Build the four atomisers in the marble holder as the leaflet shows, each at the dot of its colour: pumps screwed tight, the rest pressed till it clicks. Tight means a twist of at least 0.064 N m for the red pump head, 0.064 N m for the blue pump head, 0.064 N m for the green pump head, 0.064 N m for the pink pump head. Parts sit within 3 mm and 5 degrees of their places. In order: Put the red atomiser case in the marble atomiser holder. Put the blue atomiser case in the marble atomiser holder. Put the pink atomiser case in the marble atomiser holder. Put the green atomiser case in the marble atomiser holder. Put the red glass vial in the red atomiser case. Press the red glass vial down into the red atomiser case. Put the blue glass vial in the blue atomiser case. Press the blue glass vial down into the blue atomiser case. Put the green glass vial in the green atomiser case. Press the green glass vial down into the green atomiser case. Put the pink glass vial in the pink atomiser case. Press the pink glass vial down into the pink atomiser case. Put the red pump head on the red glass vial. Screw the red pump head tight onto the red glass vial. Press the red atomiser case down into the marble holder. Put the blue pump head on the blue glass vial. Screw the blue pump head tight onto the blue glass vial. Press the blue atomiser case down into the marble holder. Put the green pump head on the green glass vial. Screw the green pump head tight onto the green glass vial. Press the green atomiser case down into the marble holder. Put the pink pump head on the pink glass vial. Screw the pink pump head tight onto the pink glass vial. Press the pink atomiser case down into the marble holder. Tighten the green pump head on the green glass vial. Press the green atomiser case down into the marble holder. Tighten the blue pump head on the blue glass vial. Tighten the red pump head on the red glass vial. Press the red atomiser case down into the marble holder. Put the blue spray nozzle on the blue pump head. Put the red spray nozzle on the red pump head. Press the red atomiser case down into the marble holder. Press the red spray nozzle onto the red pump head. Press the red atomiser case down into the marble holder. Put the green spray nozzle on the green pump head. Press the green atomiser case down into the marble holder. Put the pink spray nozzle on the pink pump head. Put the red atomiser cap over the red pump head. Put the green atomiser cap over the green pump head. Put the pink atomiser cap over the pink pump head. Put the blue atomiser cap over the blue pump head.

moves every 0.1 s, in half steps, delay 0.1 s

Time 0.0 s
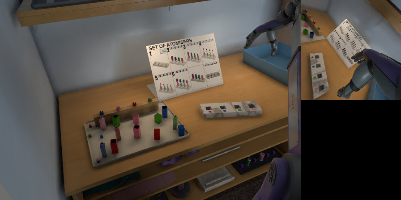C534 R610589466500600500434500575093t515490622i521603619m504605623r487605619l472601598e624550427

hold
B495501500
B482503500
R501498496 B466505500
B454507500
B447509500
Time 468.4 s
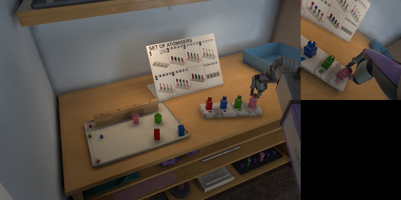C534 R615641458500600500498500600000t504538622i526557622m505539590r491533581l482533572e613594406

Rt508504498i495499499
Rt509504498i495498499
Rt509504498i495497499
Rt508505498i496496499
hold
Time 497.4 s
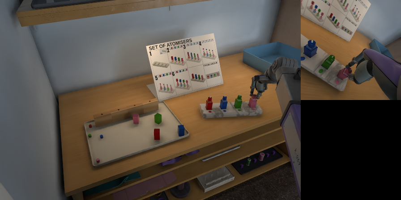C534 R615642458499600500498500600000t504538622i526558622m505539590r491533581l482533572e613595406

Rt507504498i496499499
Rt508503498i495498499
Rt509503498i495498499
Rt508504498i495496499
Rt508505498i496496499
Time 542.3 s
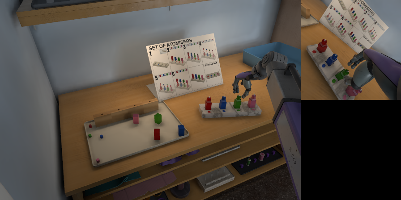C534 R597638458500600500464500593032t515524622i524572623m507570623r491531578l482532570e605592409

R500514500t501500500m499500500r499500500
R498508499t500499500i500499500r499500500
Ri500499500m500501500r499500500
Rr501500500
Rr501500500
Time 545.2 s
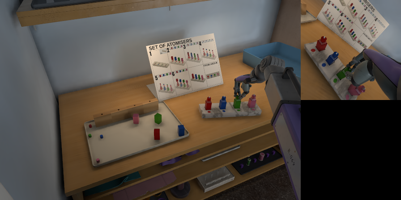C534 R597641458500600500469500595007t516537620i524562623m505555622r492528568l484530559e604594408

R500500500500536500500
R500498500500540500500
R498498499500542500500i497486496r500501498
R499500498501540498500
R499500498501536498500t506523490m499487494r499501498
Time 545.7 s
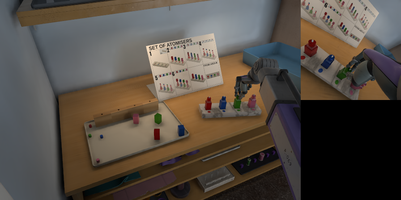C534 R597641458499600500499500600007t513537620i525560622m506557622r492528565l483531557e598594405

R498500499500530500500
R500498500500524500500
R500498500500516500500t508520491m501490495r500500498
Rt508518492i496489497m502492496l501500500
Rt508517492
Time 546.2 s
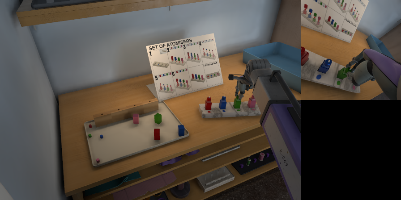C534 R597641458500600500522500598005t512538620i525560622m504555622r492529565l483531557e592594405

Rt508516493m501493497
Rt507518492i497487496m500495497
Rt505515494i498490497m499496498
Rt501505498i499496499m500498499r500500499
Rt499500500i500499500m500501500r500500501l500500501
Rt500499500i500499500r499500500l500500501
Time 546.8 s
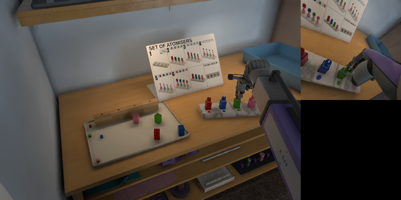C534 R597641458500600500523500597007t514537621i524563623m506555621r492529564l483531556e592594405

Rt500499500i500501500m500501500r500500499l501500500
Rt500499500m500501500r500500499l500500499
Rt500497500i500503500m500503500
Rt501493500i500506500m500510501r500500503l500500503
Rt501492501i500507500m500512501r500499505l500500509
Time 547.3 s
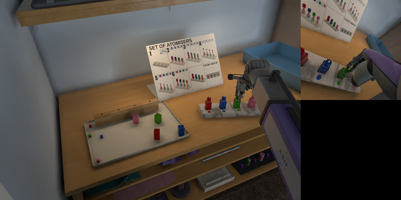C534 R597641458500600500523500597011t513535621i524564623m506556622r492528564l483531556e592594405

Ri500504500r499502509l500500507
Ri500500499r499501506l500501509
Rt501499500r499501504
Rr500501503l500501505
Rr500501503l500502504
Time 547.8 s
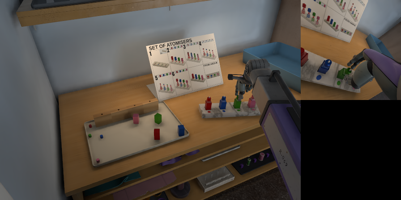C534 R597641458500600500523500597028t514527622i524569623m506569623r492529574l482531566e592594405

Rl500501502
Rr500501502l500501502
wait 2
R500500500500490500500l500500501
R501500498500480500500
R502498499500468500500
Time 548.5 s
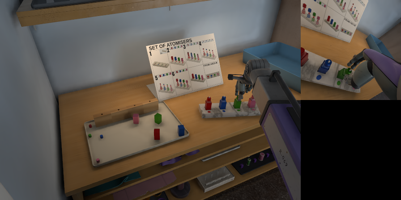C534 R597641458500600500522500597027t515527622i524569623m506569623r492531578l482532570e592594405

R501496498500462500500
R502496501500458500500
R500498500500458500500
R501498498500458500500
R501498498500460500500
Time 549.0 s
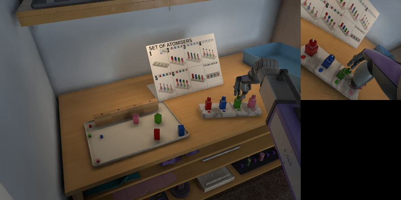C534 R597641458500600500490500600027t515527622i524569623m506569623r492531578l482532570e599594406

R501498498500464500500
R502498501500472500500
R500498500499484502500
hold
R499500498
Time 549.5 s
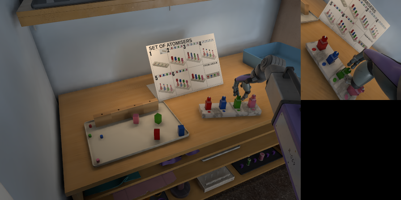C534 R597641458501600500464500593027t515527622i524569623m506569623r492531578l482532570e605594409

R501500498
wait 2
Rt500501500m500499500
Rt500504500i500497500m500496500
hold
Rt500504500m500496500
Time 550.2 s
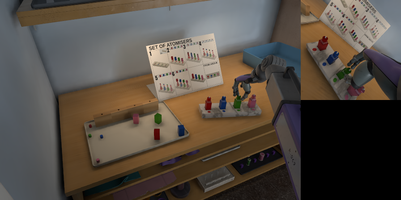C534 R597641458500600500464500593025t515528622i524568623m506568623r492531578l482532570e606594409

Rt500504500i500497500m500496500
Ri500497500m500496500
Rt500504500i500497500m500496500
Rt500504500i500497500m500496500
Ri500497500m500496500
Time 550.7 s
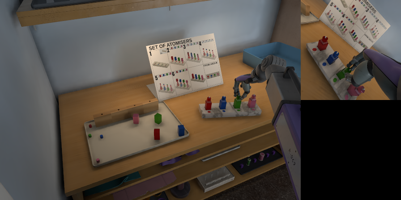C534 R597641458500600500464500593014t515533622i524564623m506561623r492531578l482532570e606594409

Rt500499500i500496499m500501500
Rt500505498i499499500m500498499
Rt502516494i498495499m499493497r500499496l501500498
Rt502522491i498492498m499490496l502499496
Rt502519492i499490497r500499496
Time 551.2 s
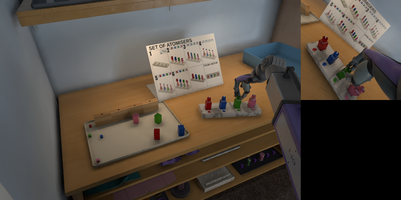C534 R597641458500600500464500593011t515535622i524562623m506560623r492531578l482532570e606594409

Ri499488497m500490496r500499496l502499496
Ri498486496r500499496l502499496
Rt502517493m500494497r500499496
Ri497485496r500499496l501499496
Rt503518492r500499496
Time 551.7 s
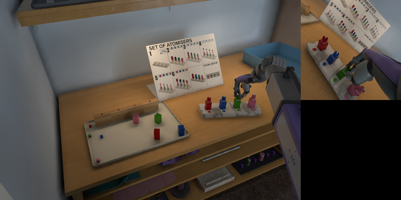C534 R597641458500600500464500593006t515538621i525563623m506555621r492530573l484530564e606594409

Rt503519492m500494498r500499496l500500497
Rt503520491i496485495r500499496
R501498498500506500500t504521491i496484495m500493497r500499496
R501498498500512500500t504522490i496483495r500500496l500501499
R498498499500520500500m499493497l500501499
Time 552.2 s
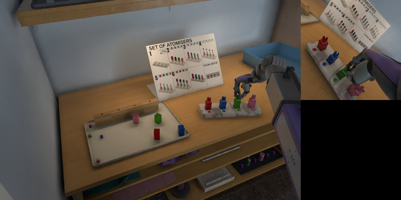C534 R597641458500600500465500594006t515538621i524563623m506555622r492528567l483530559e605594409

R498498499501528498500t504523490i497482495l500501499
R498498499501534498500r499501498
R501498498500540500500t506523489m500492496r499501498
R501498498500540500500t507522490i496486496l501500500
R498498499500542500500t508519492i496489497m500494497r500500498
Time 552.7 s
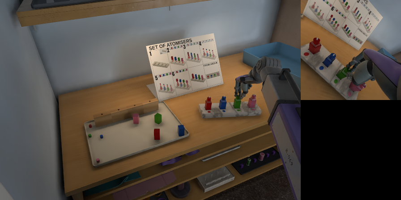C534 R597641458500600500488500599005t512538621i525560622m506555622r492529565l483531557e600594406

R498498499501538498500t509516493i497491497m500496498
R498498499500534500500t510514495i497491498
R498498499500526500500t510514495i498492498m500496498
R501500498500520500500t510514495
R501500498t509516494i498489497m500501501
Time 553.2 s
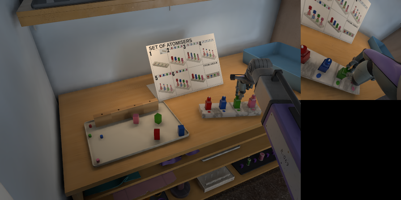C534 R597641458500600500518500598005t512537622i524561623m506553621r492529564l483531556e593594405

Rt509517493i497487497m500500501
Ri497486496
Ri497486496m500499499
Rt508514494i497489497m500501500
hold
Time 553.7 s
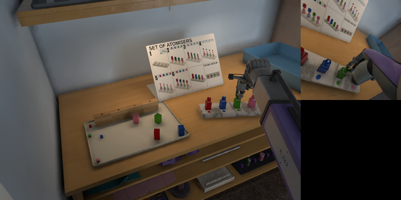C534 R597641458500600500522500598005t513538621i525563623m506553621r492529564l483531556e592594405

Rt509516493i496484495m500499499
Rt509520491i497481494m499496498
R500500500t509522490i497480494m499495498
Rt510524488i497479493
Rt509519491i496481494m500495497
Rt509516492i496483495m500497498
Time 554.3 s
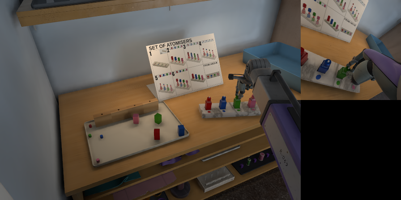C534 R597641458500600500522500598002t514540621i525563623m505550620r492529564l483531556e592594405

Rt509515493i495484495
Rt505508497i498492498m500499500r500500499
Rt500501500i501500500m500501501r500499500l500499500
Rt499500500r499500500l499500500
Ri501500500m500502500r500501500l500501500
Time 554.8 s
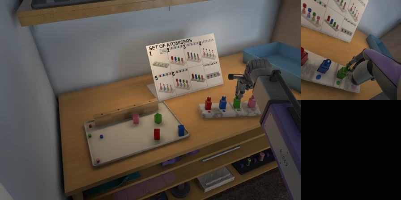C534 R597641458500600500522500598003t514539621i525565623m506549620r492528564l483531556e592594405

Rt500500499i500500499m500502500r500501500l501501500
Rt501499500i500501500m500502500l501500500
Rt501495500i500505500m500506501l500500501
Rt502488501i499509500m500513502r499501504l500500507
Ri498507500m500514503r499501506l500500505
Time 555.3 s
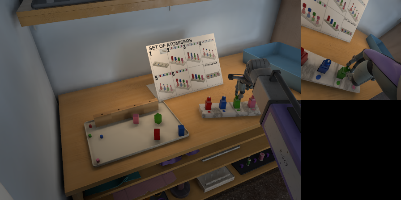C534 R597641458500600500522500598011t514535621i526568623m506555620r492529565l483531556e592594405

Ri498502500m500511502l500500506
Rr500501503l500501509
Ri499497500m501503500r500501503
Ri499497500r500501503
Ri500497500r500501503l500501503
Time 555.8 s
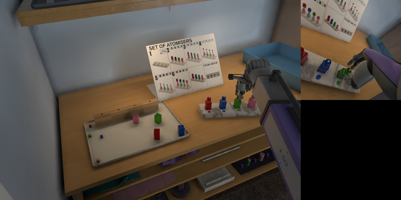C534 R597641458500600500522500598029t515526622i524571623m506568623r492531574l482531568e592594405

Ri500498500r500500502l500501502
Rr500500502l500501502
hold
Rr500500502
R501500498500492500500l501500501
R501498498500480500500
R501498498500468500500
R500498500500462500500
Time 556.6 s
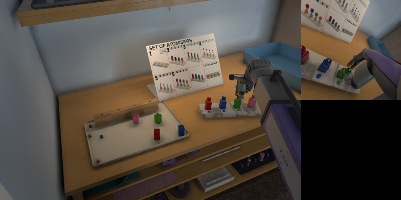C534 R597642458500600500517500599028t515526622i524569623m507569623r492531578l482532571e593594405

R501498498500458500500
R501498498500458500500
R501498498502458501500
R500498500502460501500
R498498499500466500500
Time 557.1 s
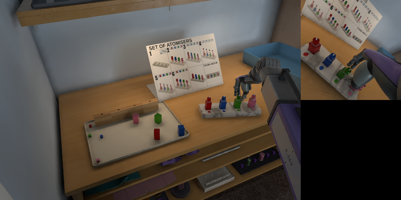C534 R597641458501600500483500599028t515526622i524569623m507569623r492531578l482532571e601594406

R501498498499474502500
R501498498499484502500
hold
hold
hold
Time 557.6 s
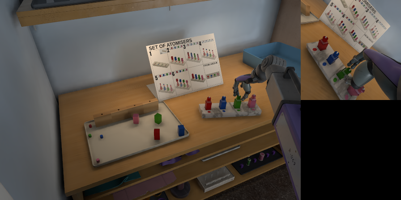C534 R597641458500600500464500593028t515526622i524569623m507569623r492531578l482532571e605594408

R498500499
R498500501
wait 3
Rt500501500i500497500m500499500
Rt500505500i500494500m500496500
Ri500494499
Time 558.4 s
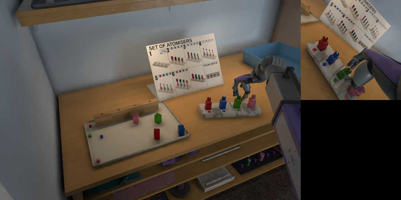C534 R597641458500600500464500593028t515526622i524568623m507569623r492531578l482532571e605594409

Rt500504500i500494499m500496500
Rt500504500i500495499m500495500
Rt500504500i500498500
Rt500504500i500499500m500495500
Rt500499500i500504501m500495500
